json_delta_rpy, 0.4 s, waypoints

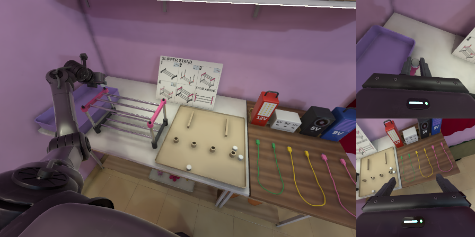R 411 -345 344, 67 11 -73, 0 -99 -15, 110. L 568 727 231, 63 33 -71, 47 -88 0, 22. Base. Head 26 45. Camera 126 37 663, 63 31 -71, 44 -90 0

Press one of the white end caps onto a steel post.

{"right": {"position": {"x": -0.1, "y": -0.1, "z": 0.0}}, "left": {"position": {"x": 0.3, "y": -1.0, "z": -3.3}, "rotation": {"roll": 0.1, "pitch": 0.1, "yaw": 0.1}, "grip": 0.00}}
